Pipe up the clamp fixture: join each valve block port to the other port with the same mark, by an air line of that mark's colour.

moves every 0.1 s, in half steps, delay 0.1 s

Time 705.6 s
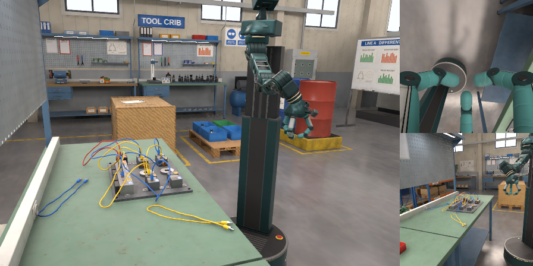C514 R598577548500600500400499504025t500479637i518510637m482510636e579526613

B562502531
B565502531
B568503531
B570503532
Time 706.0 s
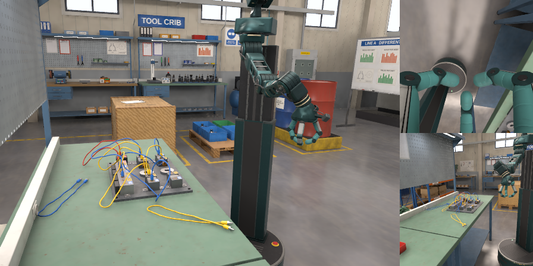C514 R599577525500600500400500496025t500479637i518510637m482510636e575526589

B571503531
B570503530
B568503529
R502500501 B566502527
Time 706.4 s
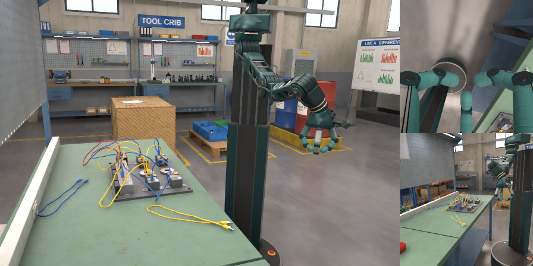C514 R604577499500600501401500486025t500479637i518510637m482510636e574526560

B563502525
B560502524
B554502522
B549502519
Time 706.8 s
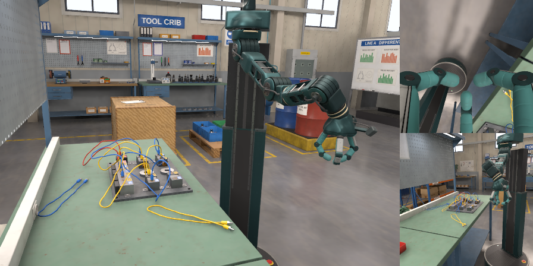C514 R610577475500600501402500478025t500479637i518510637m482510636e574526534

B543501517
R499498504 B536501513
B528501511
B521501508
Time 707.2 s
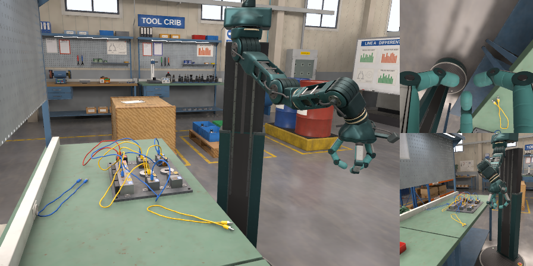C514 R614578459499600501404500473025t500479637i518510637m482510636e576526516

R501496504 B513501504
hold
hold
hold
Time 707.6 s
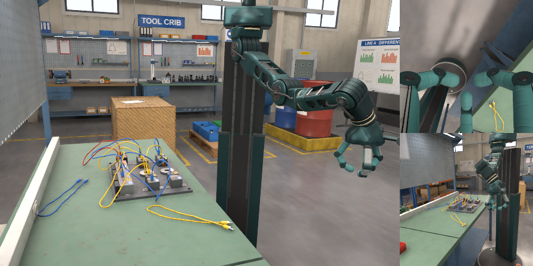C514 R615577454499600501404500471025t500479637i518510637m482510636e576526510

hold
hold
hold
hold
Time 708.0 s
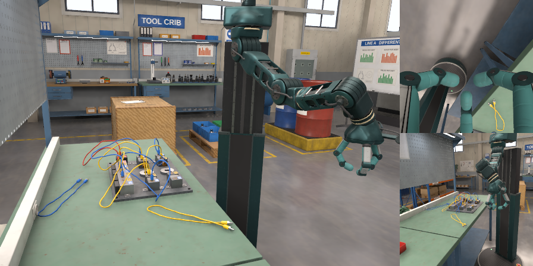C514 R616577455499600500404500471025t500479637i518510637m482510636e576526511

hold
hold
R472504510502512501500t500499500i501501500m499501500 B500500500
R441508519502524501500
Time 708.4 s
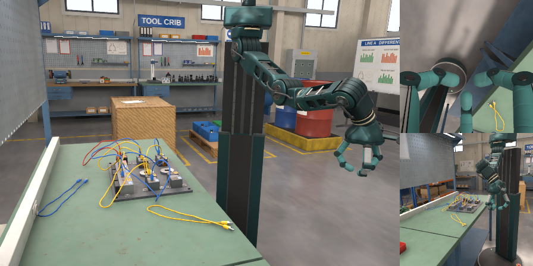C514 R616577455499600500404500471025t500479637i518510637m482510636e576526511

R415514529504534501500
R398516536504542501500
R393520538503546503500
R395520539503548503500
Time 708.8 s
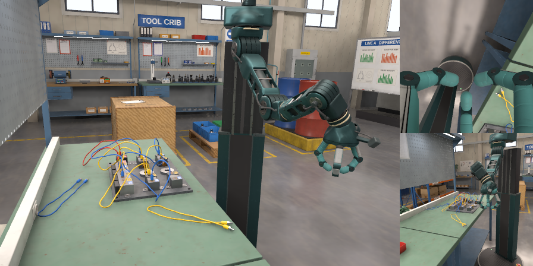C514 R599580460499600503400499495027t500478637i519511637m481511637e566543518

R396524540501548503500
R397528538501548503500
R398532536501550503500
R401536533499552502500
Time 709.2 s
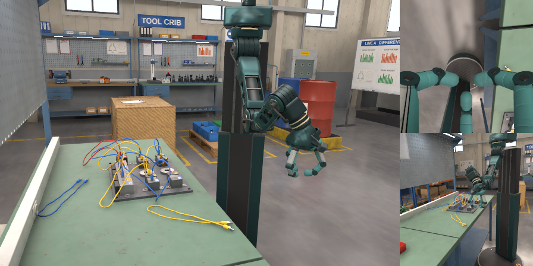C514 R575585468499600504405498532027t500478637i519511637m481511637e554557530

R407542533499552502500
R413548533499550502500
R420554531499550504500
R426560526497550503500
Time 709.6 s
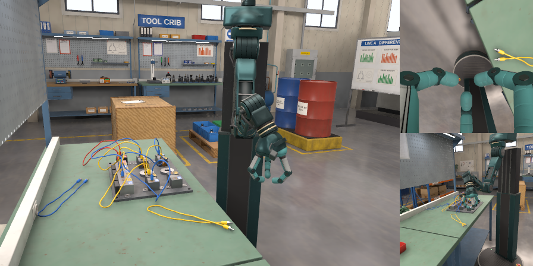C514 R554594475501600504425498566027t500478637i519511637m481511637e546566544

R436568523497550503500
R442578523497552501500
R449588519497552501500
R459592516497548503500
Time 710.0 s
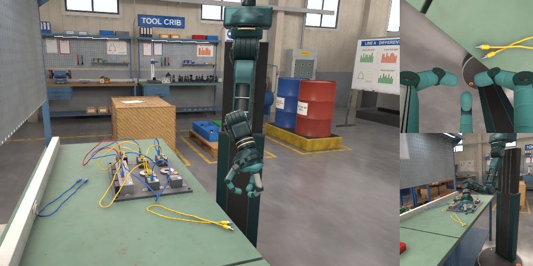C514 R539609481501600502456498590027t500478637i519511637m481511637e544571557

R473578512497538503500
R483556507497528503500
R491530501497516501500
hold
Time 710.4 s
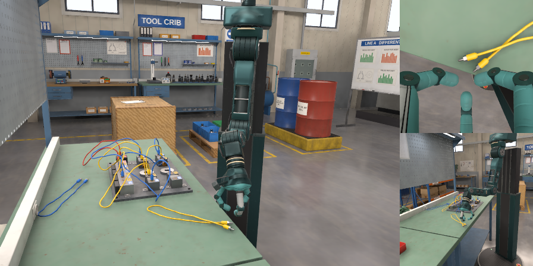C514 R532626483500600500485500599027t500478637i519511637m481511637e545573565

R500502500
hold
R500502500500498500500
R491516495500496500500
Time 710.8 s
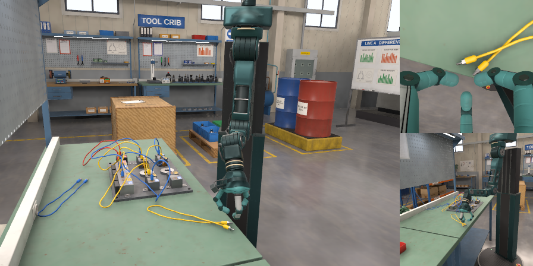C514 R532628483500600500487500599027t500478637i519511637m481511637e545573565

R481534487500494500500
R477542486500492500500
R479540487500492500500
R488532492
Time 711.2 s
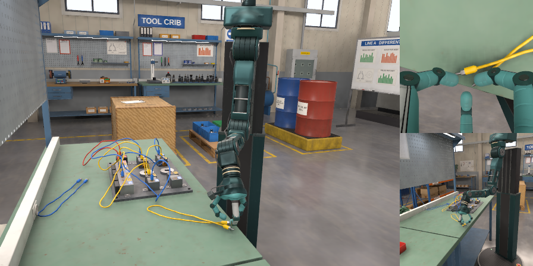C514 R529634481500600500483500598027t500478637i519511637m481511637e543573562

R495522496
R500516500
R502510501
hold
